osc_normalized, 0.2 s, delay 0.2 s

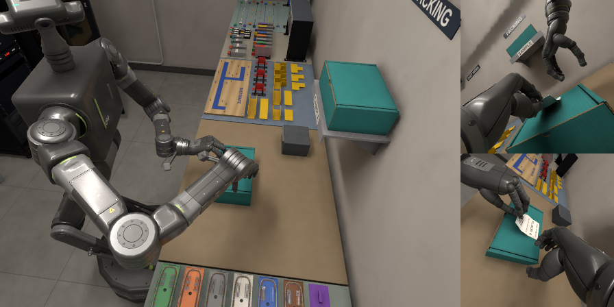R 483 -161 987, -1 -3 -100, 42 91 -4, 53, tips 15 13 124, 21 81 125, 4 81 126, -12 82 121, -27 83 109. L 436 -46 973, 78 -12 -61, -60 10 -79, 0, tips 15 -40 124, 21 -51 125, 4 -53 124, -13 -47 121, -27 -50 109. Base. Camera 398 -736 1733, 6 69 -72, 100 -7 2

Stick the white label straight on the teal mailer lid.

[-0.002, 0.001, 0.001, 0.000, 0.000, 0.000, -0.11, 0.000, 0.000, 0.000, 0.000, 0.000, 0.000, 0.000, 0.000, 0.000, 0.000, 0.000, 0.000, 0.000, 0.000, 0.000, -0.002, -0.001, -0.004, 0.000, 0.000, 0.000, 0.99, 0.000, 0.000, 0.000, 0.000, 0.000, 0.000, 0.000, 0.000, 0.000, 0.000, 0.000, 0.000, 0.000, 0.000, 0.000, 0.000, 0.000, 0.000]
